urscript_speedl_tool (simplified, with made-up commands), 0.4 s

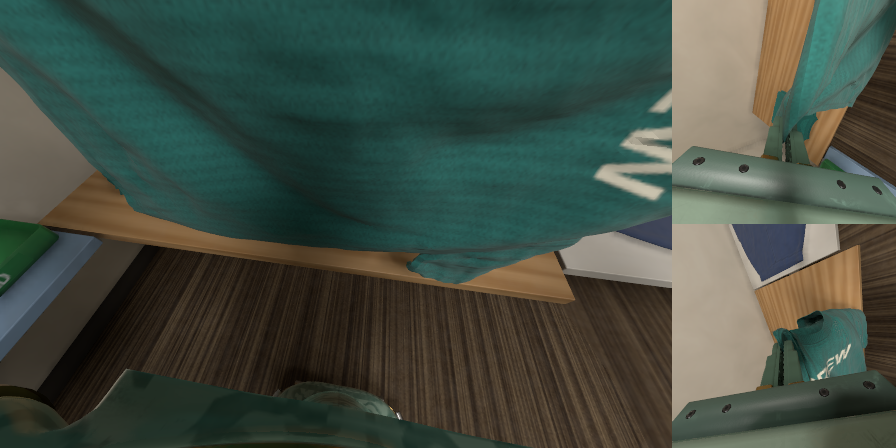R 331 -49 116, 11 71 70, -18 71 -68, 3. L -276 -69 207, 11 71 69, -10 70 -70, 6. Base. Head 9 54. Camera 447, 0 81 58, 100 0 0

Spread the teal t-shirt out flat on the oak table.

right: speedl(in_tool([0.003, 0.063, 0.039, -0.22, 0.01, 0.01]), a=5)
right: rq_move(249)
left: speedl(in_tool([-0.002, 0.041, 0.007, -0.19, 0.01, 0.02]), a=5)
left: rq_move(246)
set_base([0.000, 0.000, 0.000])
set_head([0.00, 0.00])
